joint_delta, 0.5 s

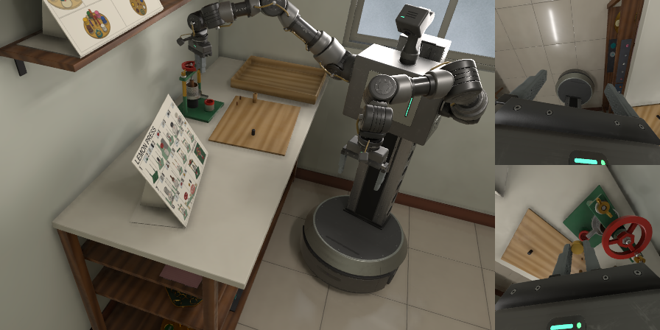R joints -29 138 -28 63 -41 64 -72, 401 -748 245, 0 0 -100, -21 -98 0, 23. L joints 126 0 -128 66 -72 48 152, 607 103 234, 0 0 -100, 0 -100 0, 110. Torso joints 627. Base. Camera 1576 373 1001, -64 -46 -62, -61 79 5

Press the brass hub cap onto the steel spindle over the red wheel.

R385444408233610696475478 B500500500
